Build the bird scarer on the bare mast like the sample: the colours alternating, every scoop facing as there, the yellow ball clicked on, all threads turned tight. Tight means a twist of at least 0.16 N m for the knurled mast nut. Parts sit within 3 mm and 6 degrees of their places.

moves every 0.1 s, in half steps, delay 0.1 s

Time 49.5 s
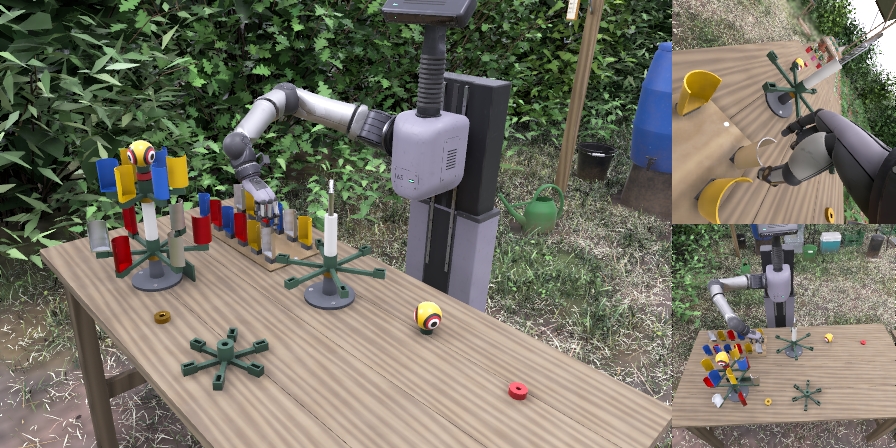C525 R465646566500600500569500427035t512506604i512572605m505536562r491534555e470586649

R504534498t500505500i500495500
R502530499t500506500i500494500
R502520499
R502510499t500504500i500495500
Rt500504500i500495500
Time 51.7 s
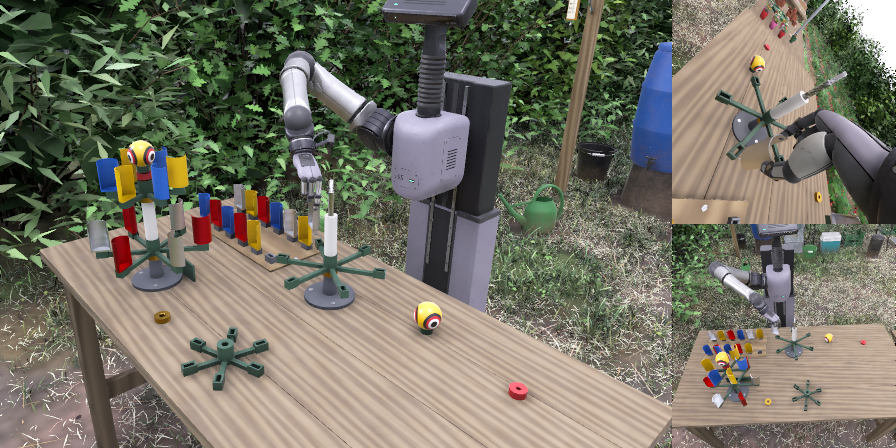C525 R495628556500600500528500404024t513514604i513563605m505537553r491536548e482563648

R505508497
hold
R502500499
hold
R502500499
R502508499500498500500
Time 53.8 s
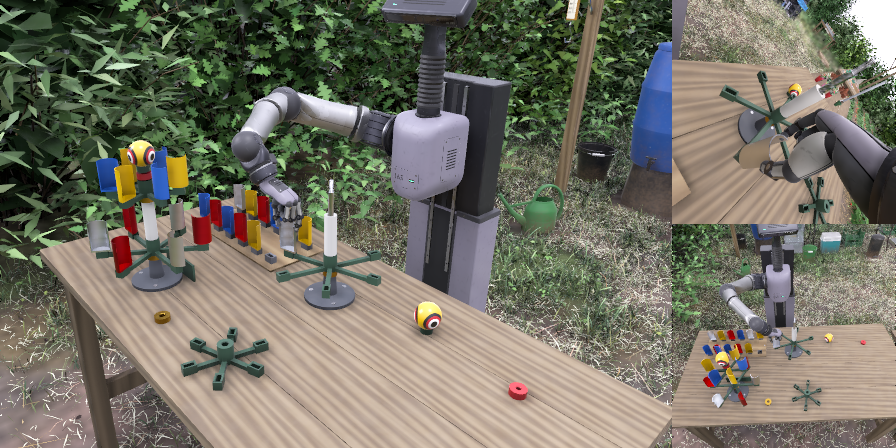C525 R480637540501600501589500454024t513513605i513563605m505538553r491537547e472584622

R491498469500466500500t500498500i500502500
Rt500497500i500503500
Rt500496500i500504500
Rt500494500i500506500m500499504r500498503
Rt499496500i500505500m500499506r500498505
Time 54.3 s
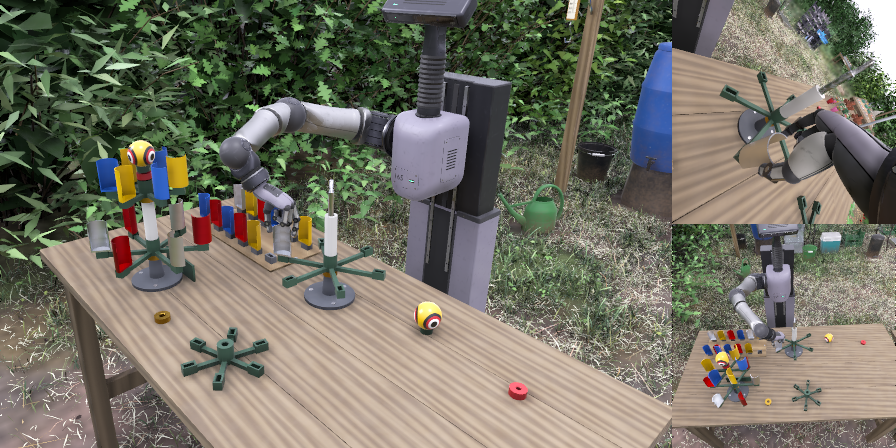C525 R478637534501600501596499473031t513509605i513568606m505538553r491537547e476588607

R502498499m500499507r500498506
Rm500500505r500499505
R502496499m500500504
R503482501r500500502
R501464502
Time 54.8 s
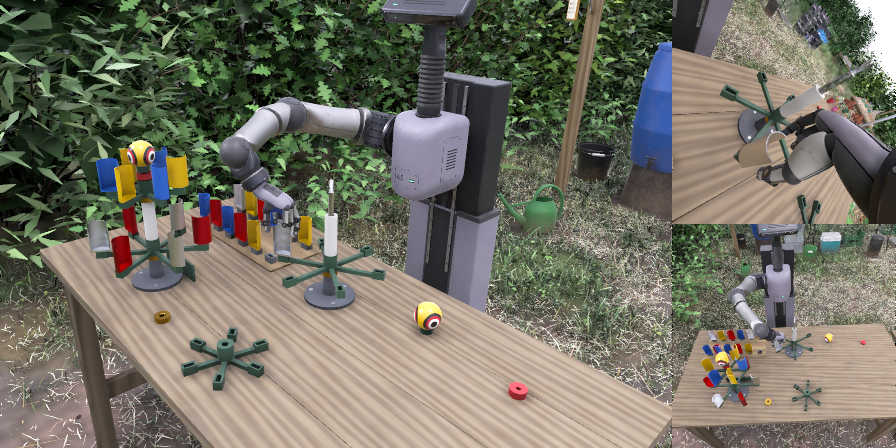C525 R478636534501600501596500472035t512506605i513572606m505536562r491534554e476588607

R496454511
R487454524
R467466556500510500500
R445480589498522501500e467488602
R428498617498534501500e461502635
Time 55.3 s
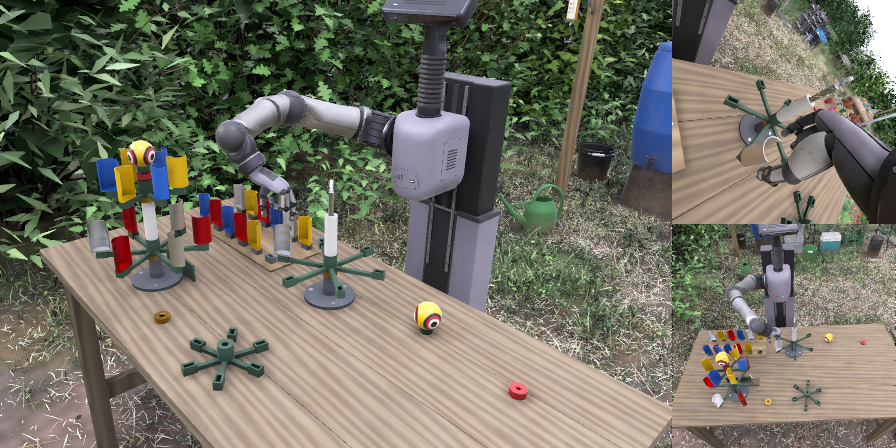C525 R474628540500600501595500470035t512506605i513572606m505536562r491534555e475584611

R421512631498540501500e468508646
R420526634500542500500e481516645
R421534631501544502500e493522637
R423542630501542502500
R424548628501542502500
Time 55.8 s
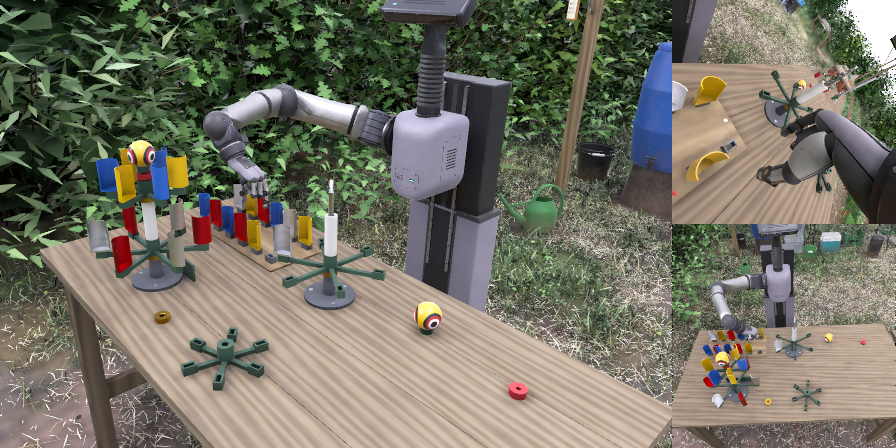C525 R457633568500600500582500443035t512506605i513572606m505536562r491534555e469586641

R434552612500534500500
R448552590500526500500
R468546558
R483536533503506501500
R494520514
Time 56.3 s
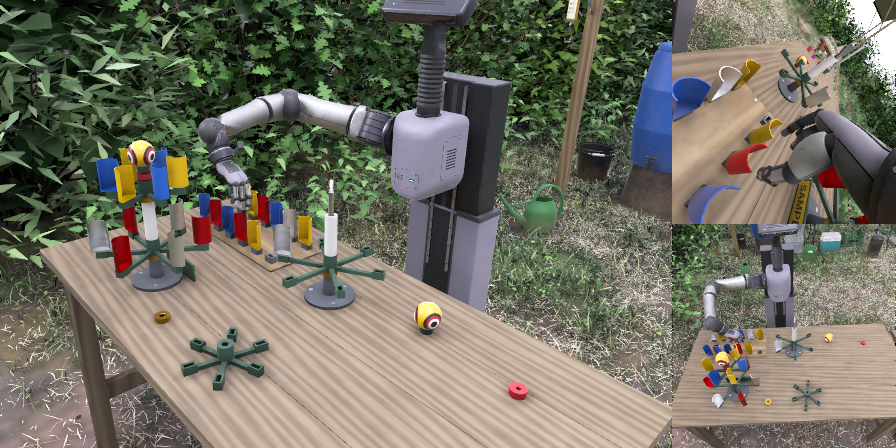C525 R444644588500600499568500427035t512506605i513572606m505536562r491534555e472592660

hold
hold
hold
R502510499500502500500
R503520496t500502500i500497500
R502532499t500503500i500496500
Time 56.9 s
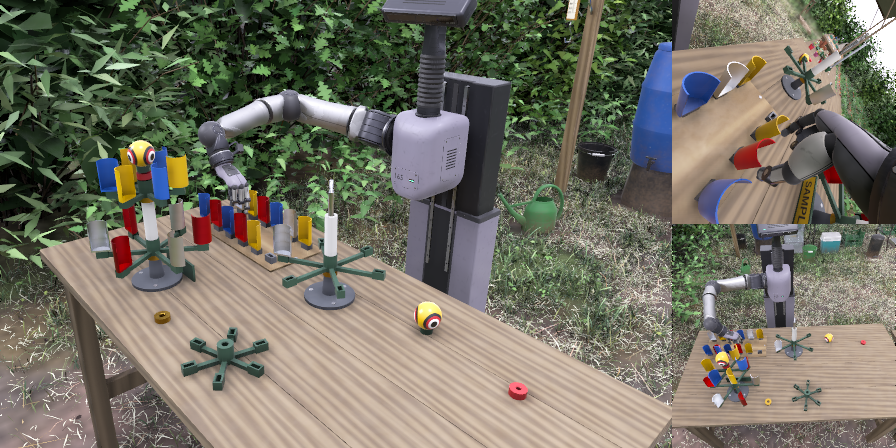C525 R444646589499600500568501427035t512506605i513572606m505536562r491534555e472593661

R502536499499500498500i500496500
R502532499t500503500i500496500
R502522499t500503500i500495500
R502510499i500495500
Rt500503500i500494500
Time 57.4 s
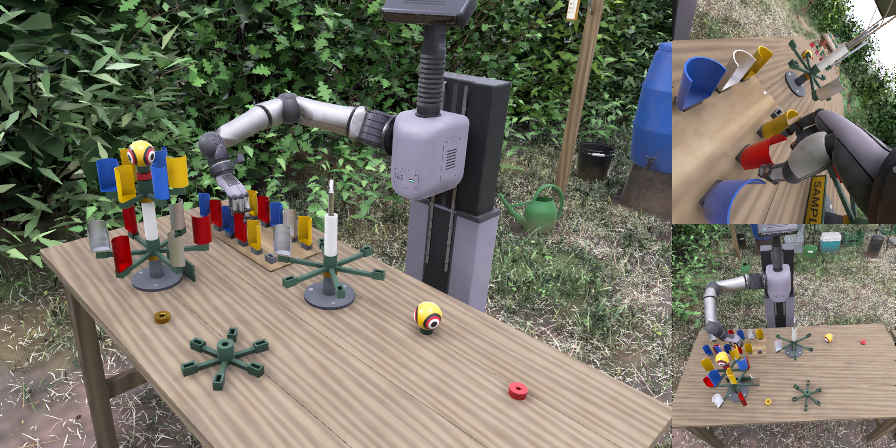C525 R444653589500600500567500426029t513510605i513566606m505536562r491534555e471595660

Rt500504500i500494500
Rt500502499i500497499
Rt500507499i501493498m500500499r500500499
R502496499t501511498i502489497m500500497r500500497
R502482499t501514498i502487497
